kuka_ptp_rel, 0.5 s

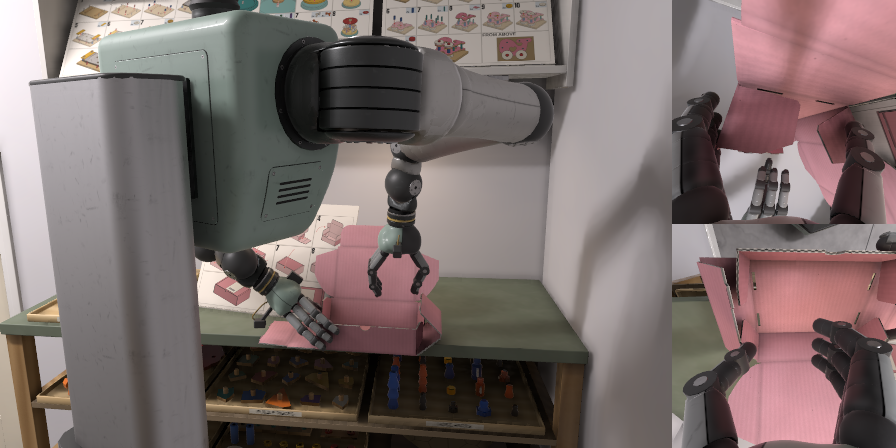R joints 86 12 -101 87 -70 -6 41, 530 22 124, 7 11 -99, -56 83 5, 62, tips 0 -40 145, 23 39 146, 0 39 147, -23 39 147. L joints 51 65 -112 120 13 -21 -35, 428 148 40, 54 -54 -65, 71 70 -1, 126, tips 0 79 143, 23 -75 146, 0 -76 145, -23 -78 145. Torso joints 860. Base. Camera -431 -592 508, 76 62 -21, 63 -78 -2

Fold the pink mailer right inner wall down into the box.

R: PTP_REL {A1 -7.14, A2 -8.58, A3 -6.28, A4 -12.19, A5 6.97, A6 -3.78, A7 -3.37}
R: GRIP(62.1)
L: PTP_REL {A1 0.00, A2 -0.04, A3 0.00, A4 0.02, A5 0.00, A6 -0.07, A7 -0.01}
L: SET_ring({ring_x 0.0, ring_y 1.1, ring_z 0.2})
